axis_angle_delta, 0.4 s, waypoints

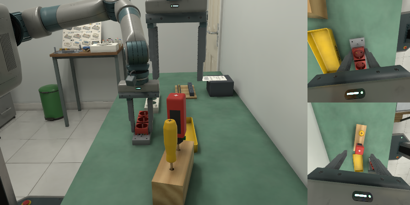R 716 -240 278, 0 0 -100, -98 22 0, 94. L 598 -47 37, 0 0 -100, -100 0 0, 49. Base. Camera 697 -825 443, -6 93 -37, 100 5 -4

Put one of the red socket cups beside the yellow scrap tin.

right position: 0.0 0.0 0.0; rotation: -0.93 -0.36 -0.05 0.1
left position: 0.0 0.0 0.4; rotation: 0.48 -0.87 0.05 0.2; gripper: 3.3
base: 0.0 0.0 0.0
